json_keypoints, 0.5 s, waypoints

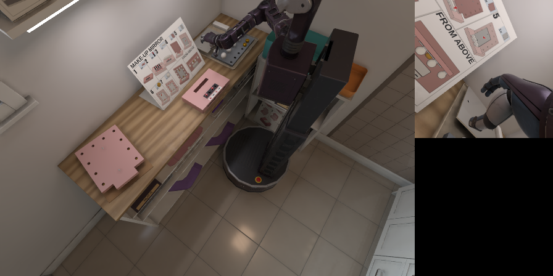R 523 -275 897, 33 -34 -88, 91 -15 39, 52, tips 13 7 105, 20 71 105, 5 71 105, -8 33 55, -18 33 50. Base. Camera 48 683 1817, 21 -38 -90, -91 -42 -4
{"arm": {"points": [484.2, -233.4, 1003.0, 490.6, -269.2, 883.2, 555.9, -280.2, 911.6], "thumb": [13.0, 6.9, 104.6], "index": [19.9, 71.4, 105.1], "middle": [5.2, 71.5, 105.2], "ring": [-8.2, 33.4, 55.0], "little": [-17.9, 32.6, 50.1]}, "base": [0.0, 0.0, 0.000]}

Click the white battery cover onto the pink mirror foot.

{"arm": {"points": [505.1, -345.5, 1004.7, 514.6, -361.5, 880.8, 559.2, -409.5, 911.5], "thumb": [13.0, 6.6, 104.6], "index": [19.9, 71.6, 105.1], "middle": [5.2, 71.7, 105.3], "little": [-17.3, 32.5, 49.6]}, "base": [0.1, 0.0, 0.000]}
